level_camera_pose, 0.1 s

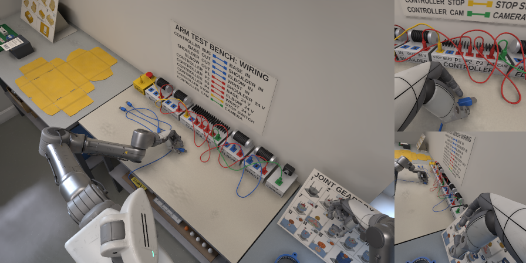R 419 937 363, -34 94 -2, -7 0 100, 10, tips 17 32 122, 18 70 124, 6 47 80, -11 43 71. L -82 1239 850, 56 81 -20, -30 -3 -95, 12, tips 15 -31 134, 16 -71 135, 7 -47 80, -11 -43 72. Base. Camera 2058, 0 79 61, 100 0 0
R605734341466594498493500600010t500500500i500500500m500500500r500500500 L480810463556581480470497405012t500500500i500500500m500500500r500500500 B500500500

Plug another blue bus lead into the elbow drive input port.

Ri500499500 L480811462556581480470497405012m499500500
